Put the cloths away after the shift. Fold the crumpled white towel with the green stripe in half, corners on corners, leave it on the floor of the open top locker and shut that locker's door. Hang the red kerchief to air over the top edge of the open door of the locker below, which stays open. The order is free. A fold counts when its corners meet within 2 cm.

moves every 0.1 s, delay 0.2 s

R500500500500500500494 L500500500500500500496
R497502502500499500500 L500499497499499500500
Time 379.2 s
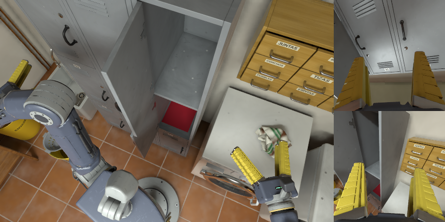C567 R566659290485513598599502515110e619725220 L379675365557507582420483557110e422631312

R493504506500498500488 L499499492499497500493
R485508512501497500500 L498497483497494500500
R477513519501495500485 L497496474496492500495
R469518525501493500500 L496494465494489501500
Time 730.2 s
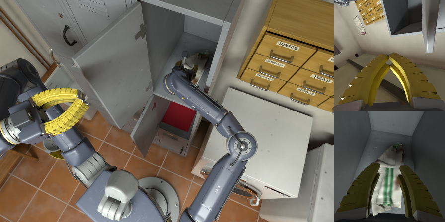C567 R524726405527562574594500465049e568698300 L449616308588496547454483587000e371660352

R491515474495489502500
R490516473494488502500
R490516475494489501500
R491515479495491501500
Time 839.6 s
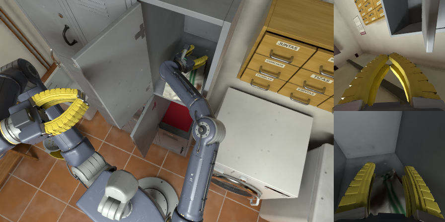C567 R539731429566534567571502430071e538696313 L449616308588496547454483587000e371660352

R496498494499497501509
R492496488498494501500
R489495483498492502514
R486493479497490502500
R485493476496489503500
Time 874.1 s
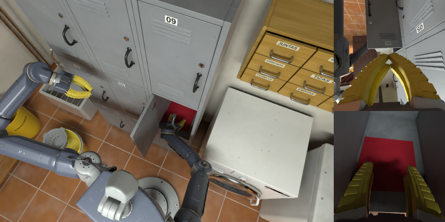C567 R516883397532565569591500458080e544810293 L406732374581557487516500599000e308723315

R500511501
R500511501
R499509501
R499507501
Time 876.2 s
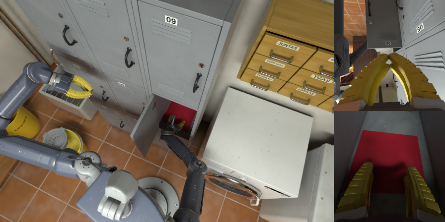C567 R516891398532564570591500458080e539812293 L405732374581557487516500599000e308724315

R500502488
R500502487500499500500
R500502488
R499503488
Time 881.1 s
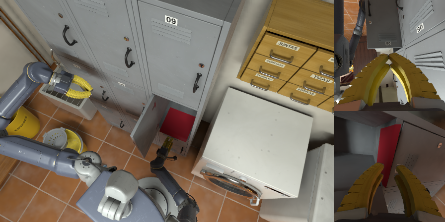C567 R503894360539531587494595469030e527844244 L405732374581557487516500599000e308723315

R503505507503501503500
R502503506502501502500
R502503504502501501500
R501501502501500501500
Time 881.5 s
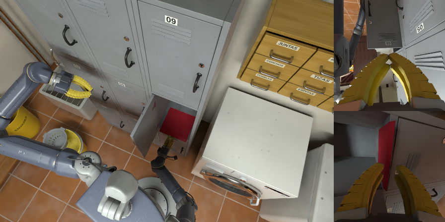C567 R504896363540528587489596474030e525844247 L406732374581557487516500599000e308723315

hold
hold
hold
R501500502500500500490
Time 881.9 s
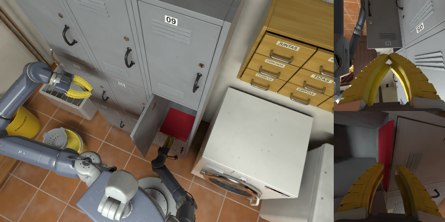C567 R504896363540528588489596475030e525844247 L405732374581557487516500599000e308723315

R502500504
R503500506
R503499508
R503499509
R504499509
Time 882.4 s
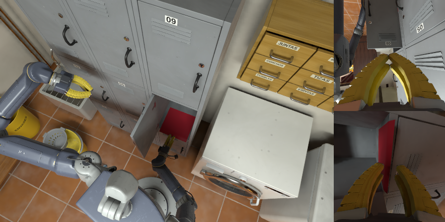C567 R505896365540528588489596475030e525843248 L405732374581557487516500599000e308723315

R504499509
R504499509
R503500507
R502500504
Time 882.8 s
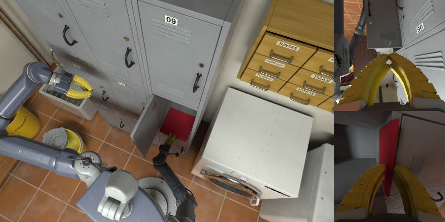C567 R507896369540528588489596475022e525842251 L406732374581557487516500599000e308723315

R501500502
R500500501
hold
hold
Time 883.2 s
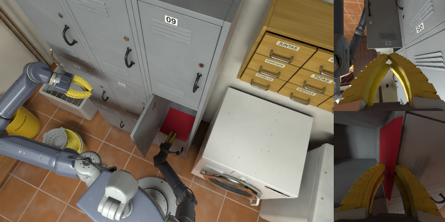C567 R508896371540528588489596475022e525842253 L405732374581557487516500599000e308723315

R500500500500500500478
hold
hold
hold
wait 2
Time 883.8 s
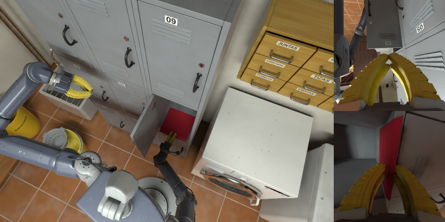C567 R508896371540528588489596475013e525842253 L406732374581557487516500599000e308723315

hold
hold
hold
hold
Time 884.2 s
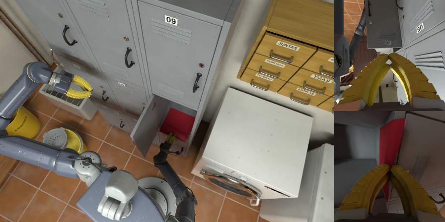C567 R508896371540528588489596475000e525842253 L406732374581557487516500599000e308723315

hold
hold
hold
hold
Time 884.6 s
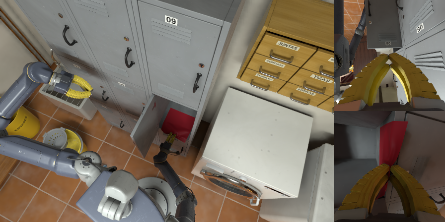C567 R508896371540528588489596475000e525842253 L406732374581557487516500599000e308723315

hold
hold
R500497500e503499502
R500494500
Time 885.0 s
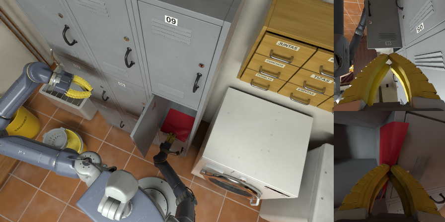C567 R508896371540528588489596475000e525842253 L406732374581557487516500599000e308723315

R501489502501500499500
R502484502
R502479503502500499500
R502476504
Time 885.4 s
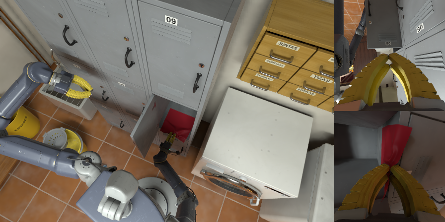C567 R508891371540527588489596476000e528842253 L405732374581557487516500599000e308723315

R502473506502500499500
R503470509502499499500e511497504
R504468511503499499500e513495507
R505465514503498499500
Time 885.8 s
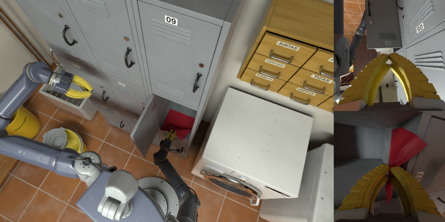C567 R509880374540524589490597478000e531841252 L405732374581557487516500599000e308724315

R505464516503498499500
R506463516503498499500
R505463515503498499500
R504463513502497499500e515491511
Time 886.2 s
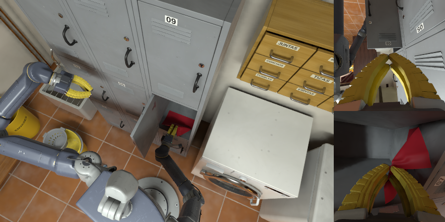C567 R511865380537520591492598481000e537838256 L406732374581557487516500599000e308724315

R502463511502497499500e516490511
R501463509501497499500
R500463508501496500500
R500463507500496500500
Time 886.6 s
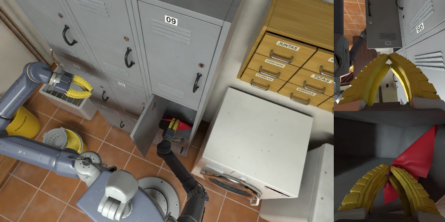C567 R512849385534518592494598483000e543835260 L406732374581557487516500599000e308723315

R500467506500497500500
R500472505500497500500
R500480504e509493507
R501487502
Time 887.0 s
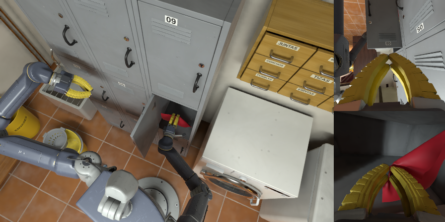C567 R512835387529518594495598483000e547832263 L405732374581557487516500599000e308723315

R500494501500499500500
hold
R500500500
hold
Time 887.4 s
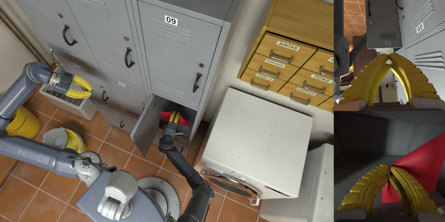C567 R513832388528518594495598483000e549830265 L406732374581557487516500599000e308723315

hold
hold
hold
hold
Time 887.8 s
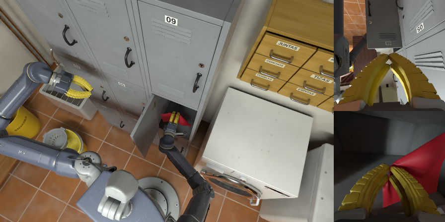C567 R512832388528518594495598483000e549830264 L406732374581557487516500599000e308723315

hold
hold
hold
hold
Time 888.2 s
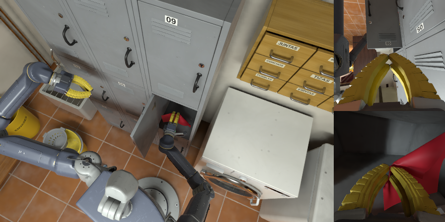C567 R512832388528518594495598483000e549830264 L405732374581557487516500599000e308723315

hold
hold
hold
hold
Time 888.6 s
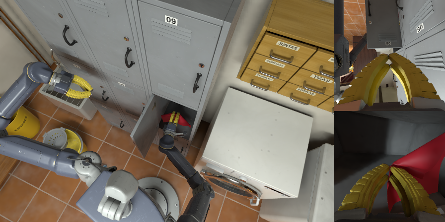C567 R512832388528518594495598483000e549830264 L406732374581557487516500599000e308723315

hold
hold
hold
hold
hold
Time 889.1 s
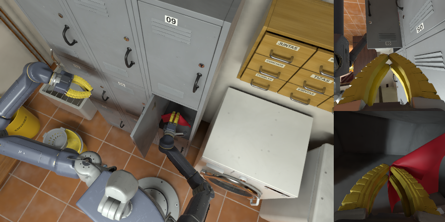C567 R512832388528518594495598483000e549830264 L406732374581557487516500599000e308723315

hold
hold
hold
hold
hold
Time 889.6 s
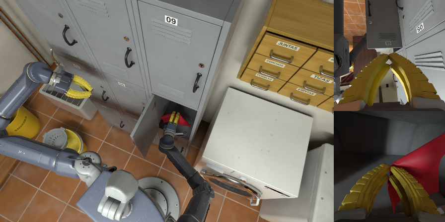C567 R512832388528518594495598483000e549830264 L406732374581557487516500599000e308723315

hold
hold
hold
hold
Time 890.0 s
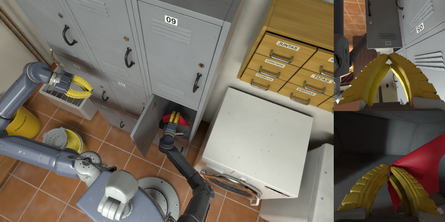C567 R512832388528518594495598483000e549830264 L406732374581557487516500599000e308723315

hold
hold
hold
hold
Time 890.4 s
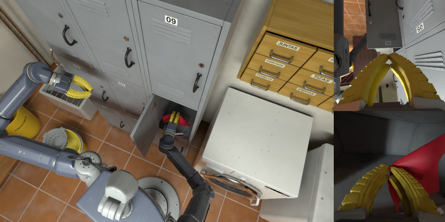C567 R512832388528518594495598483000e549830264 L406732374581557487516500599000e308723315

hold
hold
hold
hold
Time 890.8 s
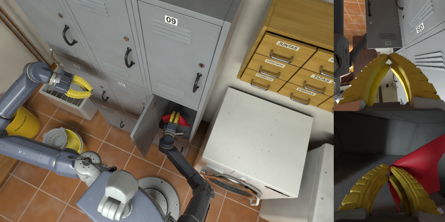C567 R512832388528518594495598483000e549830264 L406732374581557487516500599000e308723315

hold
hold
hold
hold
